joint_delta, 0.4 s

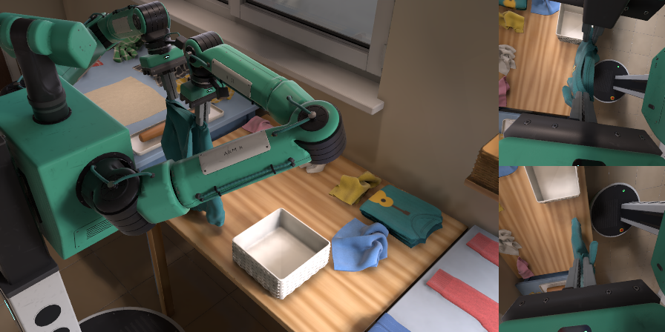R joints 114 36 -85 124 -63 87 -1, 400 -72 419, -1 14 -99, -100 0 1, 6. L joints 95 33 -62 124 110 -96 6, 397 53 441, 0 -29 -96, -100 0 0, 2. Torso joints 649. Base. Camera -235 -946 1114, 53 58 -62, 74 -68 0

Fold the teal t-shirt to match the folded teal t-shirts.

R534495522583542470585499 L524501521589545523597501 T499 B500500500
